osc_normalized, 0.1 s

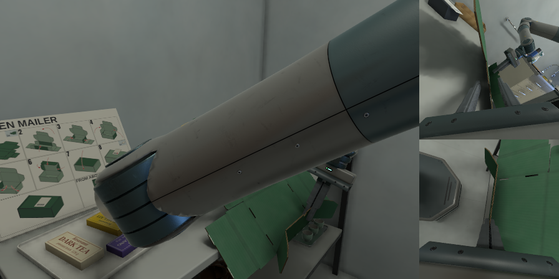R 439 -181 747, 25 26 -93, 97 -1 26, 3. L 591 34 834, -40 -85 -35, -67 1 74, 50. Base. Camera 160 586 1161, 63 -74 -24, -76 -65 1

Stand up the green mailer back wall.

[0.000, 0.000, 0.000, 0.000, 0.000, 0.000, 1.00, -0.012, -0.119, -0.011, 0.000, 0.000, 0.000, 0.21, 0.000, 0.000, 0.000]
